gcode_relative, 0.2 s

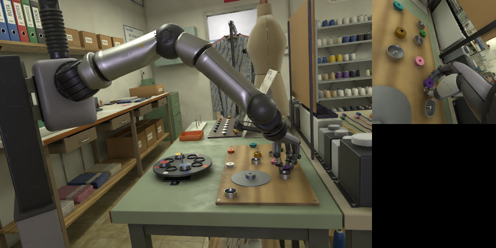R 498 -505 15, 0 1 -100, 100 3 0, 22, tips 13 23 104, 20 57 105, 5 57 105, -9 34 55. Base. Camera -76 -975 304, 49 85 -20, 85 -52 -11

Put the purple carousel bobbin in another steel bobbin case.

G91 G1 X0.0 Y0.0 Z0.0 A0.0 B0.0 C0.0 S18.1
M100 (thumb) 0.0 2.2 -0.2
M100 (index) 0.3 -2.0 0.1
M100 (middle) 0.0 -3.2 -0.4
